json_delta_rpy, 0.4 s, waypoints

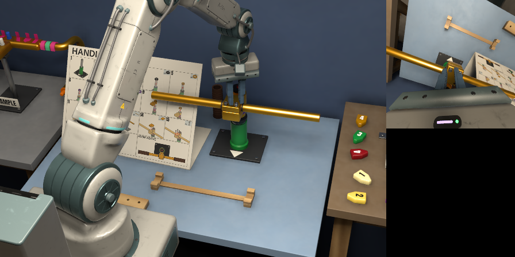R 576 -148 1010, 0 0 -100, -47 88 0, 17. Base. Camera -553 -461 1860, 73 28 -63, 31 -95 -6

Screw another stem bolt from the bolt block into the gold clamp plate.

{"arm": {"rotation": {"roll": 0.0, "pitch": 0.0, "yaw": 54.7}}, "base": {"forward": 0.1, "left": 0.0, "turn_left": 0.0}}
